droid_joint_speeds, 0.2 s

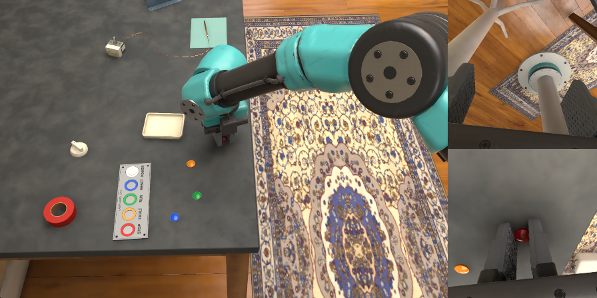R joints -5 66 70 -27 48 43, 776 -181 13, 1 0 -100, -32 -95 0, 17. L joints 1 33 92 -24 56 13, 652 348 241, 0 0 -100, 0 -100 0, 94. Camera 285 177 764, 49 -36 -80, -61 -79 -2

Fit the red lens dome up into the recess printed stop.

[-0.01, -0.04, 0.01, 0.01, 0.03, -0.01, 0.85, 0.00, 0.00, 0.00, 0.00, 0.00, 0.00, 0.00]
